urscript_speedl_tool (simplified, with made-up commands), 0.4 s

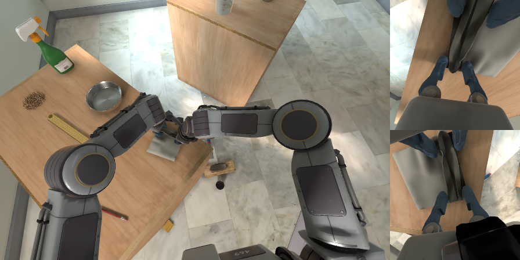R -60 618 212, -35 93 13, 36 0 93, 28. L -137 620 245, 0 100 0, -37 0 -93, 28. Base. Camera 1504, 0 93 36, 100 0 0

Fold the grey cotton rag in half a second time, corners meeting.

right: speedl(in_tool([0.004, 0.029, -0.008, 0.00, 0.00, 0.00]), a=5)
right: rq_move(155)
left: speedl(in_tool([0.001, -0.024, -0.012, 0.00, 0.00, 0.00]), a=5)
left: rq_move(157)
set_base([0.000, 0.000, 0.000])
